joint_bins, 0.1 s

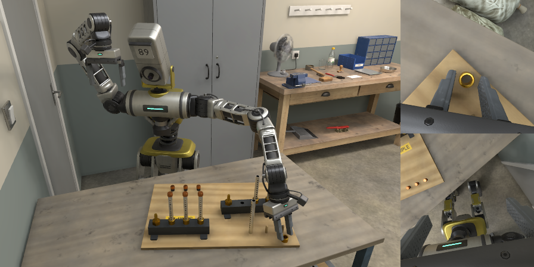R joints 164 18 -122 75 -25 110 -132, 324 -108 473, 0 0 -100, 0 -100 0, 110. L joints 99 58 -120 56 -86 58 -140, 551 560 42, 26 22 -94, 65 -76 0, 34. Torso joints 401. Base. Camera 1322 394 770, -89 -14 -43, -15 99 -1

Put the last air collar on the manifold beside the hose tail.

128 128 128 128 128 128 128 255 126 127 128 127 128 126 128 79 128 128 128 128
